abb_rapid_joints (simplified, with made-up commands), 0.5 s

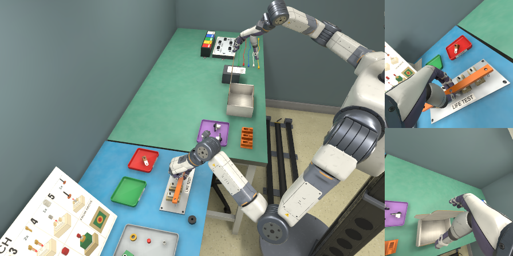R joints 93 35 -68 99 -117 95 -122, 599 -126 373, 0 0 -100, 100 0 0, 96, tips 15 -12 123, 21 106 124, 4 106 125, -13 107 122, -28 104 102. L joints 8 27 6 110 9 -87 31, 517 408 62, -1 0 -100, -86 -51 1, 13, tips 15 -32 124, 24 -60 125, 7 -60 125, -10 -43 56, -22 -41 51. Torso joints 720. Camera 81 846 886, 48 -56 -67, -76 -66 0
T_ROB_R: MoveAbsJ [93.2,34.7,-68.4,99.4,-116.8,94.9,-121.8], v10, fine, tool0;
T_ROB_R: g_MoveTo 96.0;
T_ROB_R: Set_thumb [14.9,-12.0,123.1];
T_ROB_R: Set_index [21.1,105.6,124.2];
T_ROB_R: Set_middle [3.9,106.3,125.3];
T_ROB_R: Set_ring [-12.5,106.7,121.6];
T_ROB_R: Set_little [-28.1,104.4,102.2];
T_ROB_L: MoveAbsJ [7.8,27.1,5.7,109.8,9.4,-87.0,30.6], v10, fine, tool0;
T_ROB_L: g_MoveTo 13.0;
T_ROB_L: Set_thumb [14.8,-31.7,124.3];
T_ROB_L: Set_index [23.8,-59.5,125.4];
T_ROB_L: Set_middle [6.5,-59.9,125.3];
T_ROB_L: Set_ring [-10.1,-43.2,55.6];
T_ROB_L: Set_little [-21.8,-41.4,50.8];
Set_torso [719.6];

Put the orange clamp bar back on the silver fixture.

T_ROB_L: MoveAbsJ [7.0,26.7,5.6,109.1,8.9,-85.6,30.8], v20, fine, tool0;
T_ROB_L: g_MoveTo 23.6;
T_ROB_L: Set_thumb [14.8,-25.4,124.6];
T_ROB_L: Set_index [24.2,-65.6,125.5];
T_ROB_L: Set_middle [6.5,-65.9,125.6];
T_ROB_L: Set_ring [-10.2,-43.5,55.4];
T_ROB_L: Set_little [-21.4,-41.4,50.8];
